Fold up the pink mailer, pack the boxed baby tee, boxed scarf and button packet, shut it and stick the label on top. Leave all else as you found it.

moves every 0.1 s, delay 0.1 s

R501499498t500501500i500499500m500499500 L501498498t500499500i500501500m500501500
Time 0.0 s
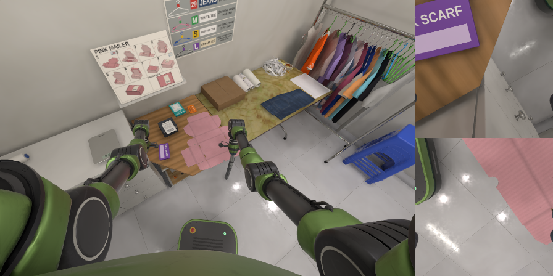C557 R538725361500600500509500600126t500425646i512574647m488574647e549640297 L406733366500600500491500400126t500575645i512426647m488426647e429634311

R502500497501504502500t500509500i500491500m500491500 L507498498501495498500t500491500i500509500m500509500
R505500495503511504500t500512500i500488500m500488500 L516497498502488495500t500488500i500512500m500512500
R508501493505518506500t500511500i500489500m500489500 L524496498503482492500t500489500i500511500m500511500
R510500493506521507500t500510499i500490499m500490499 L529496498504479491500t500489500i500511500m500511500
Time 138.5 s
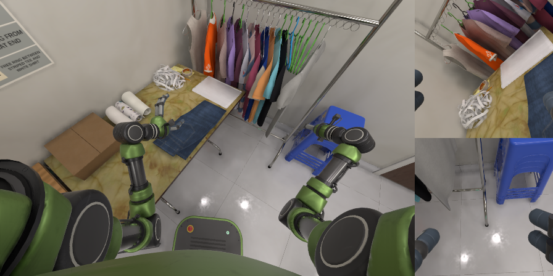C557 R637661363535577554584500445087t500447645i512552647m488551647e579653265 L462629371531515594551581470118t500568645i512433646m488433647e445660256

L491493505489487482500
L490493505489488482500
L490493505489488482500
L490493505490488482500
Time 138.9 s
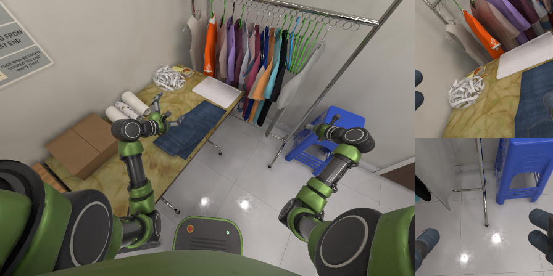C557 R637661363535577554584500445087t500447645i512552647m488551647e579653265 L458627373521522595571564470118t500568645i512433646m488433647e444659260

L490493505490487482500
L490492505490487482500
L490492505490487482500
L490492506490488482500
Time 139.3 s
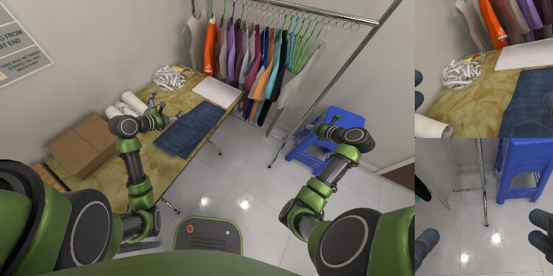C557 R637661363535577554584500445087t500447645i512552647m488551647e579653265 L455625375512530595586544475118t500568645i512433646m488433647e444659264

L490493506490488482500
L490493506489488482500
L490493505489487482500
L490492505490487482500
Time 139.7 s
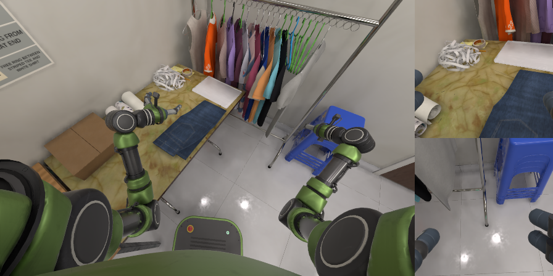C557 R637661363535577554584500445087t500447645i512552647m488551647e579653265 L452623377506540592596522484118t500568645i512433646m488433647e443658269

L489492505490487482500
L490492506490488483500
L493495504493492488500
hold
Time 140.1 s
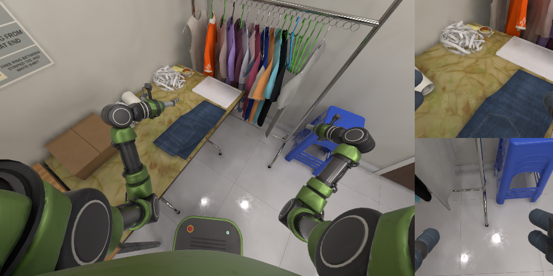C557 R637661363535577554584500445087t500447645i512552647m488551647e579653265 L449621380502549587600502497118t500568645i512433646m488433647e441657274

hold
L499499499
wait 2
B500500501
B500500505
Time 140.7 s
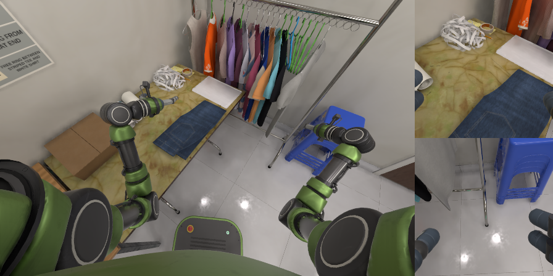C557 R637661363535577554584500445087t500447645i512552647m488551647e579653265 L448621380502550587600500498118t500568645i512433646m488433647e441656274

B500500510
B500500516
B500500521
B500500527
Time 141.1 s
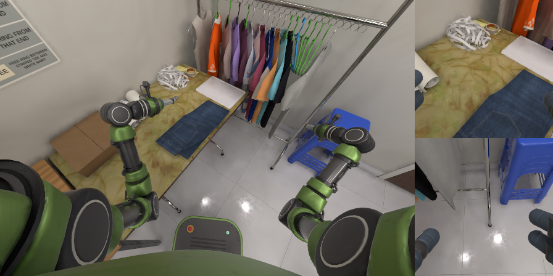C557 R637661363535577554584500445087t500447645i512552647m488551647e579653265 L448621380502550587600500498118t500568645i512433646m488433647e441656274

B501500532
B501500538
B501500543
B500501547
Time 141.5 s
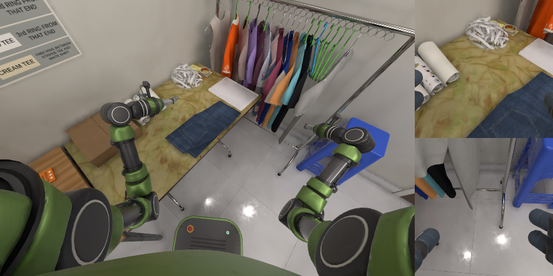C557 R637661363535577554584500445087t500447645i512552647m488551647e579653265 L448621380502550587600500498118t500568645i512433646m488433647e441656274

L499499498 B500501552
B500500557
B501500561
B501500565
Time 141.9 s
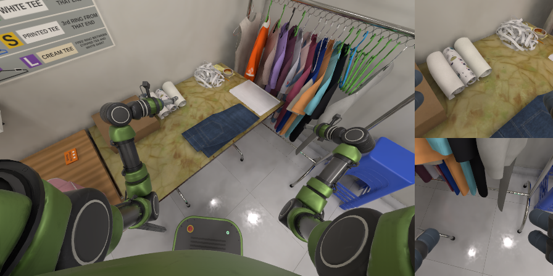C557 R637661363535577554584500445087t500447645i512552647m488551647e579653265 L448621380502550587600500498118t500568645i512433646m488433647e441656274

B501500568
B501500572
B501501575
B501501579
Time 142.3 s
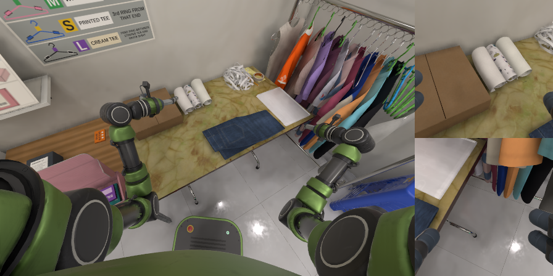C557 R637661363535577554584500445087t500447645i512552647m488551647e579653265 L448621379502550587600500498118t500568645i512433646m488433647e441656274

B501500581
B501500583
B501501585
B501501587
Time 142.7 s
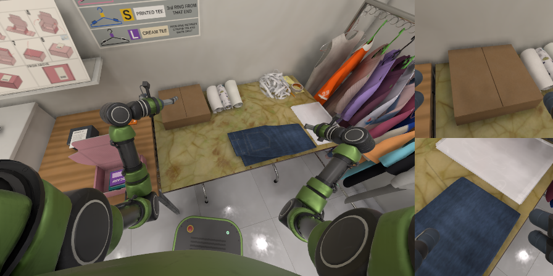C557 R637661363535577554584500445087t500447645i512552647m488551647e580653262 L448621379502550587600500498118t500568645i512433646m488433647e443656276

B501500588
B501500589
B501500590
B501501590
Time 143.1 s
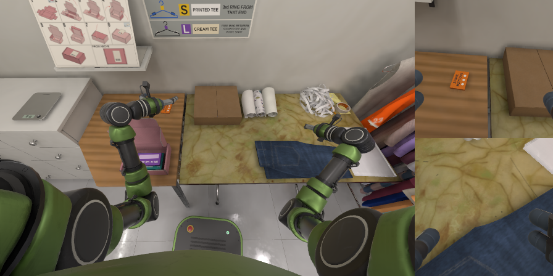C557 R637661363535577554584500445087t500447645i512552647m488551647e579653265 L448621379502550587600500498118t500568645i512433646m488433647e441656274

B501501590
B501501589
B501500588
B501500587
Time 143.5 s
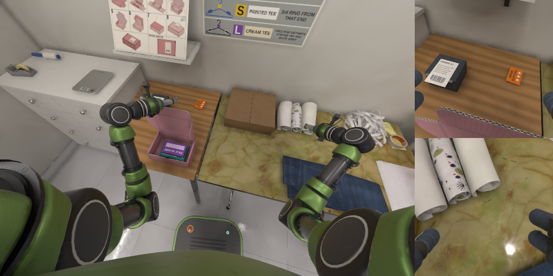C557 R637661363535577554584500445087t500447645i512552647m488551647e581653262 L448621379502550587600500498118t500568645i512433646m488433647e443656276

B501500586
B501500584
B501500582
B501501579
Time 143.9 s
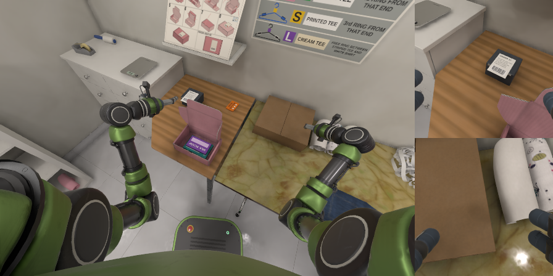C557 R637661363535577554584500445087t500447645i512552647m488551647e579653265 L448621379502550587600500498118t500568645i512433646m488433647e441656274

B501501576
B501501573
B501500570
B501500566
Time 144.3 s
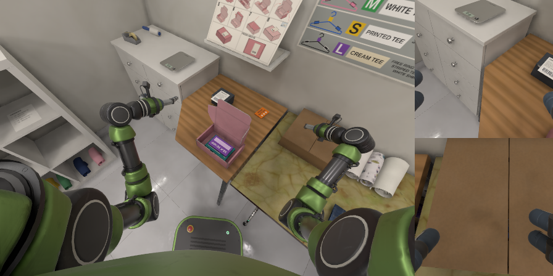C557 R637661363535577554584500445087t500447645i512552647m488551647e580653263 L448621379502550587600500498118t500568645i512433646m488433647e442656275

B500500562
B500500558
B501500554
B501500549
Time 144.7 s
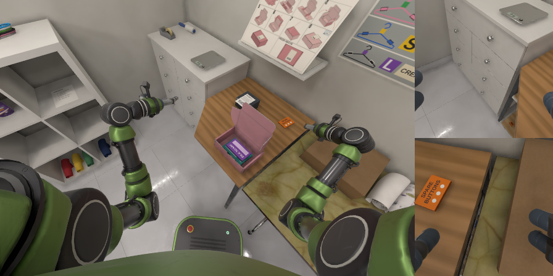C557 R637661363535577554584500445087t500447645i512552647m488551647e579653265 L448621380502550587600500498118t500568645i512433646m488433647e441656274

B500501544
B500501539
B501500534
B501500529
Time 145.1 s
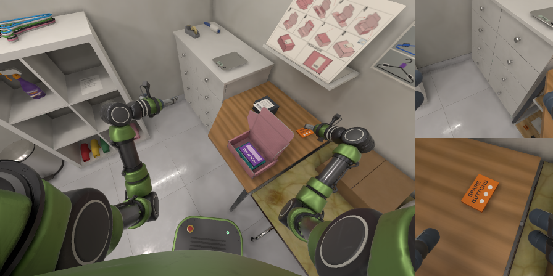C557 R637661363535577554584500445087t500447645i512552647m488551647e579653265 L448621380502550587600500498118t500568645i512433646m488433647e441656274

B500500523
B500500518
B500500512
B500500507
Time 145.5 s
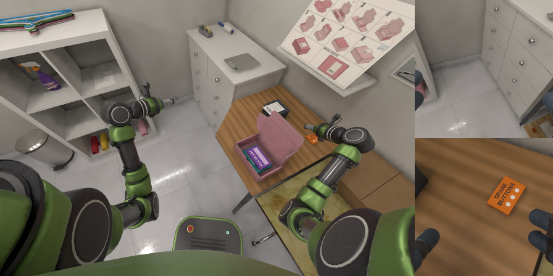C557 R637661363535577554584500445087t500447645i512552647m488551647e579653265 L448621380502550587600500498118t500568645i512433646m488433647e441656274

hold
hold
hold
R508508504498507501500
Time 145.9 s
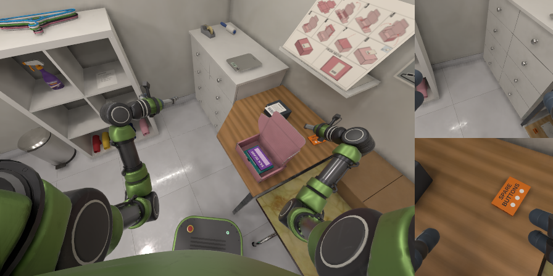C557 R637661363535577554584500445087t500447645i512552647m488551647e579653265 L448621380502550587600500498118t500568645i512433646m488433647e441656274

R516517509496513503500
R522524513494518504500
R524527514494520505500
R524527514494521505500
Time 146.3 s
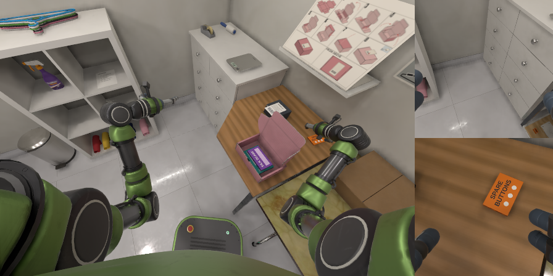C557 R644668367540581542573500432087t500447645i512552647m488551647e581652269 L448621380502550587600500498118t500568645i512433646m488433647e441656274

R524527514494521504500
R524526514494521504500
R524526514494520504500
R524526515494520504500
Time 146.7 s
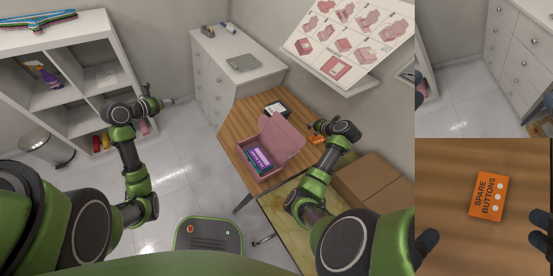C557 R652678371544586526555498416087t500447645i512552647m488551647e585648276 L448621379502550587600500498118t500568645i512433646m488433647e441656274

R525526515494520504500
R525527514494521504500
R523525513495520504500
R516517509496514503500
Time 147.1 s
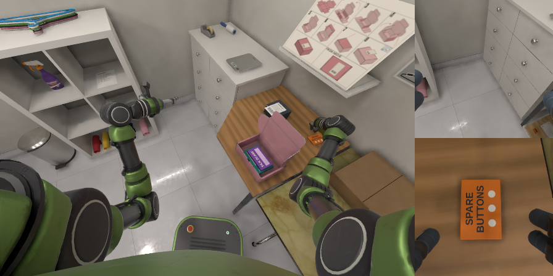C557 R661687376543590509533493406087t500447645i512552647m488551647e590641285 L448621379502550587600500498118t500568645i512433646m488433647e441656274

hold
hold
hold
hold
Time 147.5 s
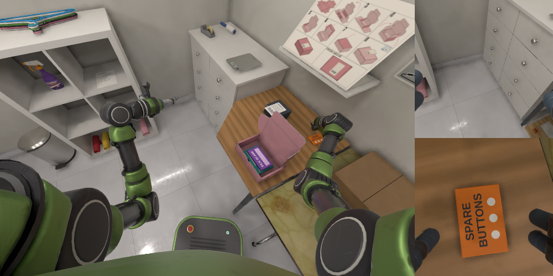C557 R663690377542590505528492404087t500447645i512552647m488551647e592638288 L448621379502550587600500498118t500568645i512433646m488433647e441656274

hold
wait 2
R499500500
hold
hold
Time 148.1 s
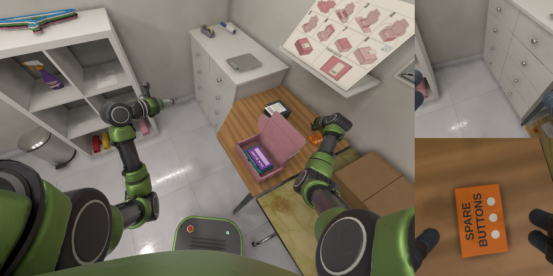C557 R663690377542590505528492404087t500447645i512552647m488551647e592638288 L448621379502550587600500498118t500568645i512433646m488433647e441656274

hold
R508507502500497500500t500504500i500496500m500496500
R514515505500495500500t500505500i500495500m500495500
R515521505t500505500i500495500
R510522503t500505500i500495500m500495500
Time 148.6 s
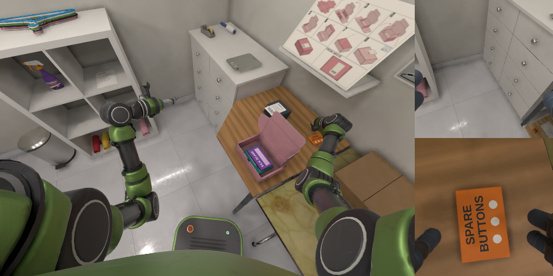C557 R665692378542590505530492405082t500450645i512549647m488549647e594636289 L448621379502550587600500498118t500568645i512433646m488433647e441656274

R504520501501499500500i500497500m500498500
R501515499i500497500m500497500
R500508499t500503500i500497500m500497500
Rt500500501i500499500m500499500
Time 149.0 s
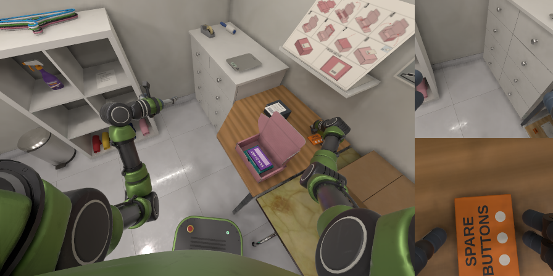C557 R668699380542590508532493406073t500455645i512545647m488545647e597633292 L448621379502550587600500498118t500568645i512433646m488433647e441656274

Rt500505500i500496500m500496500
Rt500512500i500488500m500489500
Rt500512500m500488500
Rt500512500i500488500m500488500
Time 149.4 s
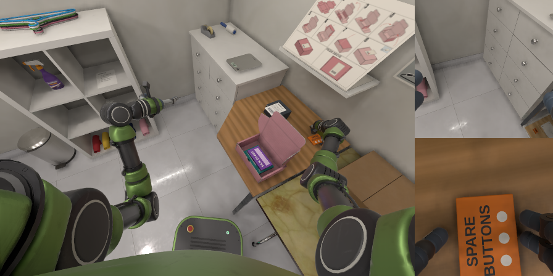C557 R668699380542590509532494406064t500459645i512538647m488541647e597633292 L448621380502550587600500498118t500568645i512433646m488433647e441657274

Rt500512500i500488500m500488500
Rt500502500i500497500m500499500
Rt500503499m500497499
hold
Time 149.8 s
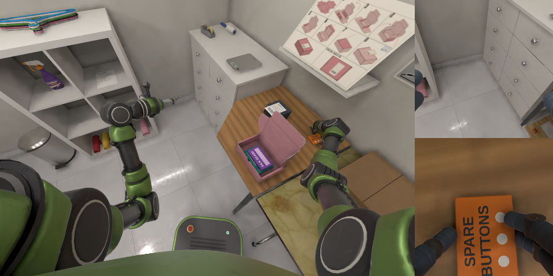C557 R668699380542590508532493406051t500465645i512528647m488538647e598633292 L448621380502550587600500498118t500568645i512433646m488433647e441657274

Rt500505500i500499500m500495500
Ri500499500
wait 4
R499499497
R498490497
R497478497
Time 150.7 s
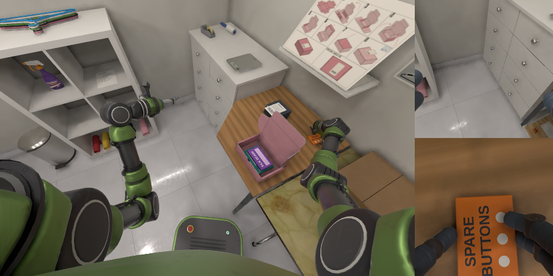C557 R668698379542590507532493406050t500466645i512527646m488538647e597633291 L448621380502550587600500498118t500568645i512433646m488433647e441656274

R495466497499499500500t500503499m500493499
R485461492500493500500
R474462486500485500500t500504499i500498499
R467464482500480500500m500497500
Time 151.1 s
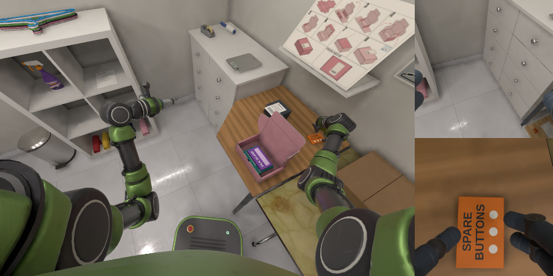C557 R664687377541590510539493408043t500469645i512527646m488532646e594638287 L448621379502550587600500498118t500568645i512433646m488433647e441656274

R470470484500481500500t500503501i500496500m500496500
R480481490t500503501m500496501
Rt500503501m500496501
R497498498499498500500t500504500m500496500
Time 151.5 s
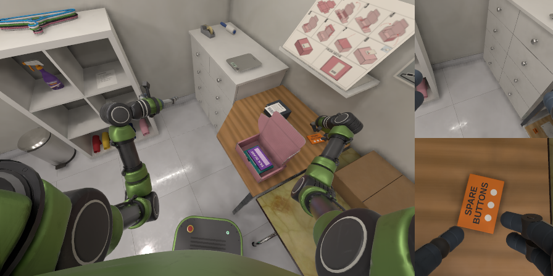C557 R656680374539590517553493416036t500473645i512524646m488528647e590642283 L448621379502550587600500498118t500568645i512433646m488433647e441656274

Rt500501500i500501500m500498500
Rt500503499i500497500m500497499
Rt500500501i500501500m500499500
R499498499t500503499i500498499m500497499 L499500499
Rt500503500i500498500e501503501 L499503499e500503501
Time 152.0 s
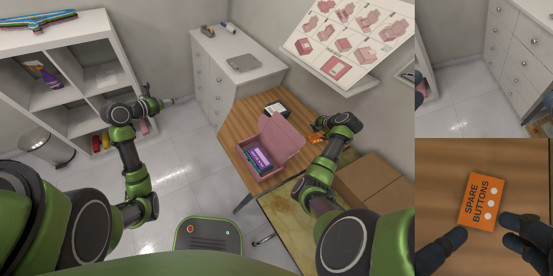C557 R656680374539590517554492416031t500475645i512523646m488525646e590642283 L448621379502550587600500498118t500568645i512433646m488433647e441656274

Rt500501500i500501500m500500501e501506502 L499507499e500507501
Rt500503499i500499500m500498500e502510502 L499511499e500512501
Rt500498501i500501501m500499501e502513503 L499515499e500515501
R500498499m500499500e503516504 L499518499e500519501
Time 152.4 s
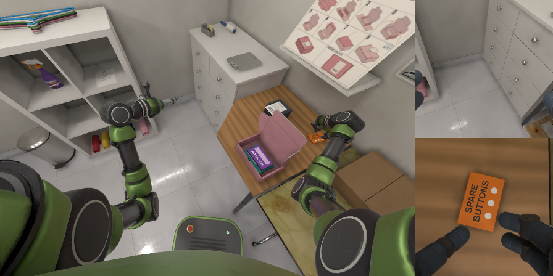C557 R656676374539590517554492416028t500478645i512522646m488523646e591642283 L448621379502550587600500498118t500568645i512433646m488433647e441656274

Rt500498501e503518504 L500521499e500522501
Re504520505 L500523499e500524501
Re504521506 L500525499e500525501
Re504521506 L499526499e500526501
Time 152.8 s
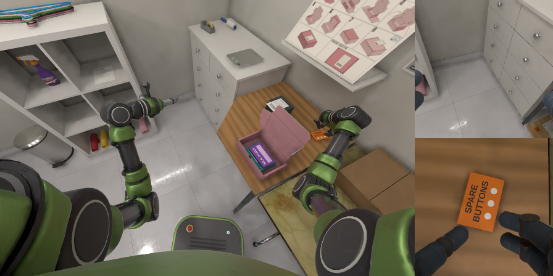C557 R656670374539590517554492416030t500476646i512523647m488523647e591640284 L448621379502550587600500498118t500568645i512433646m488433647e441655274

Re505521507 L499526499e500527501
Re505520507 L499526499e500526501
Re505519507 L499525499e500526501
Re505517506 L499523499e500524501
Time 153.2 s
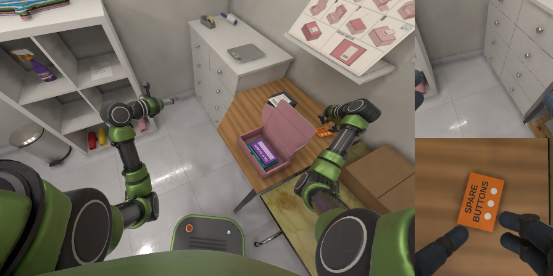C557 R656659374539590517554492416030t500476646i512523647m488523647e593639286 L448621379502550587600500498118t500568645i512433646m488433647e441656274

Re504515506 L499520499e500521501
R499499499e504513505 L499517499e500518501
R499500499e503511504 L499514499e500515501
Re502508503 L500511499e500511501
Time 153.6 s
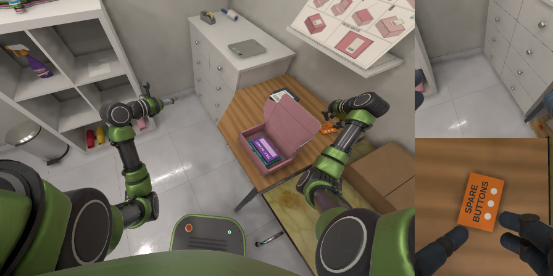C557 R656653374539590517554492416030t500476646i512523647m488523647e594637288 L448621379502550587600500498118t500568645i512433646m488433647e441656274

hold
L500503499
hold
hold
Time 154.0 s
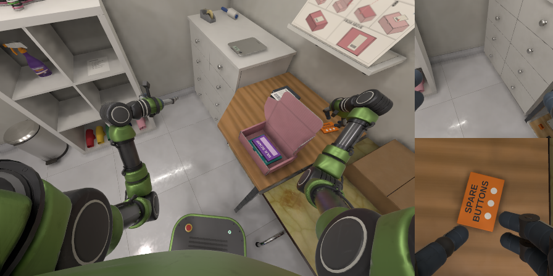C557 R656651374539590517554492416030t500476646i512523647m488523647e595636288 L448621379502550587600500498118t500568645i512433646m488433647e441656274

L499500499
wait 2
R501501501500502502500t500492500i500508500m500507500
R504503502499504505500t500484500i500516500m500516500
R506504503499505507500t500476500i500524500m500523500
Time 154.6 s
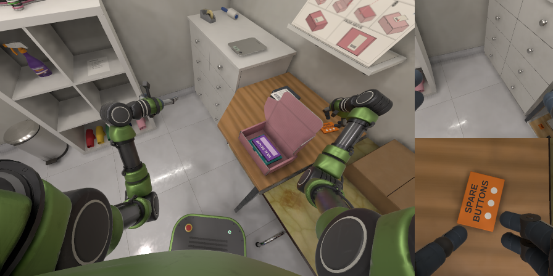C557 R656652374538591516552493415042t500470646i512529647m488529647e595636289 L448621379502550587600500498118t500568645i512433646m488433647e441656274

R506506503498506507500t500477500i500523500m500523500
R506505503498506507500i500516499
R505505503498506507500t500492499
R505504503498506507500
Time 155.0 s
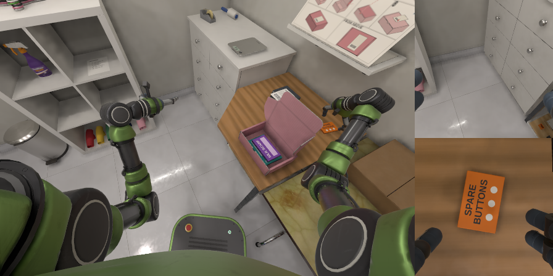C557 R658654375531595511547495412086t500448646i512551647m488550647e598632291 L448621379502550587600500498118t500568645i512433646m488433647e441656274

R505505503498506507500
R506505503499506507500
R506505503499506507500
R506505502499506507500
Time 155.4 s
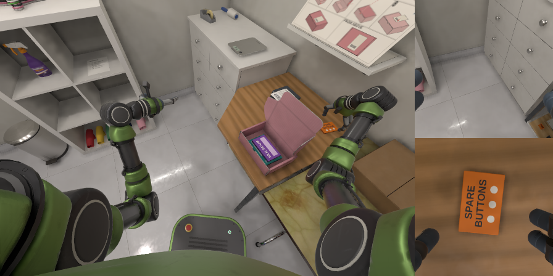C557 R660656376523597507541497409088t500447645i512552646m488551647e601628293 L448621379502550587600500498118t500568645i512433646m488433647e441656274

R506505502498506507500
R506505503498506507500
R506505503498506507500
R506505503499506507500
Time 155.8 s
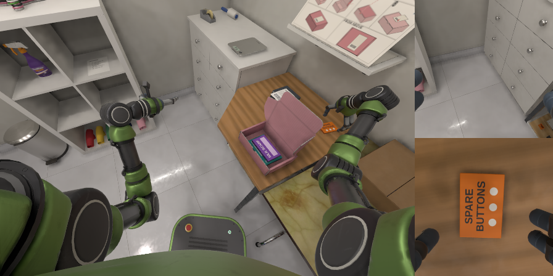C557 R662659378515599503535498406088t500447645i512552646m488551647e605624296 L448621379502550587600500498118t500568645i512433646m488433647e441656274

R506505503499506507500
R506505503499506507500
R506504503498506507500
R506505503498505507500
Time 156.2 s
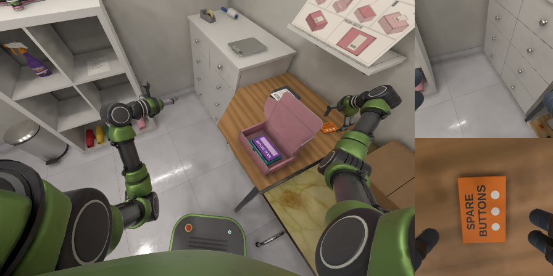C557 R664661379507600501528499404088t500447645i512552646m488551647e608618298 L448621379502550587600500498118t500568645i512433646m488433647e441656274

R505504503498505507500
R503503501499504505500
hold
hold
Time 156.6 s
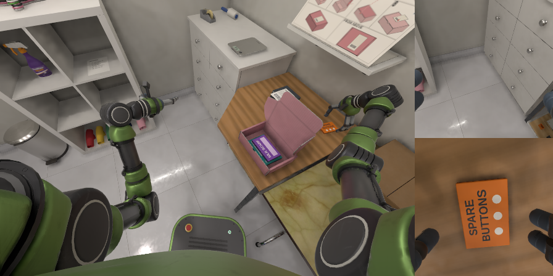C557 R666662380500600499523499403088t500447645i512552646m488551647e611613300 L448621379502550587600500498118t500568645i512433646m488433647e441656274

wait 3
R499498499
hold
hold
R499508498t500506500i500494500m500496500
R499518498500499500500
R499524498t500506500m500496500
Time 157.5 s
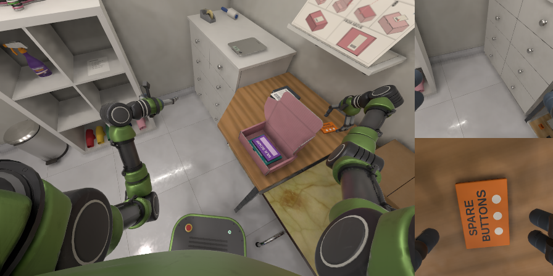C557 R666663380500600499523499403086t500448645i512551646m488551647e611613300 L448621379502550587600500498118t500568645i512433646m488433647e441656274

R500522499t500504500i500496500m500496500
R499517499i500498500m500499500
R499512499t500506500i500495500m500496500
R499507499t500502500i500499500m500499500
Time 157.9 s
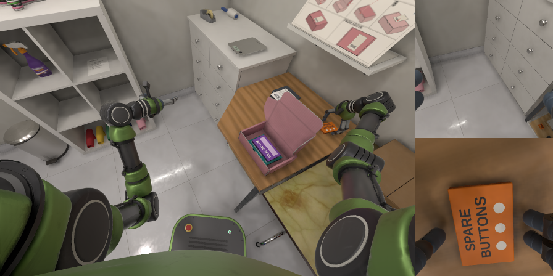C557 R666671379500600499524499403075t500454645i512545646m488546647e611613299 L448621379502550587600500498118t500568645i512433646m488433647e441656274

Rt500500501m500498499
Rm500498500
Rt500505500i500495500m500496500
Rt500512500i500488500m500489500
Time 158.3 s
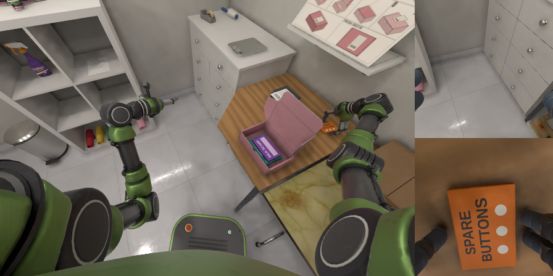C557 R666671380500600499524499403072t500455645i512544646m488545646e612613300 L448621380502550587600500498118t500568645i512433646m488433647e441657274

Rm500488500
Rt500512500i500488500m500488500
Rt500504500i500497500m500488500
Rt500502500i500499500m500499500
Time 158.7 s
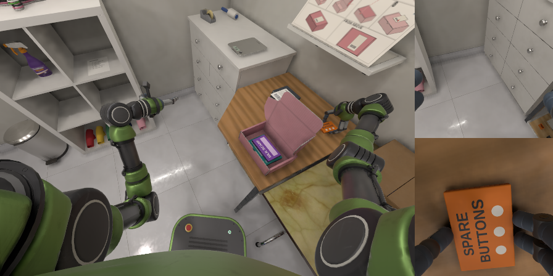C557 R666671380500600500524500403057t500461646i512535647m488535647e612613300 L448621380502550587600500498118t500568645i512433646m488433647e441657274

Rt500505499i500497499m500498499
Rt500510498i500495499m500497499
Ri500494499m500495499
Rt500510499
Ri500493499
Rm500494499
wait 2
R498496498
R498488498
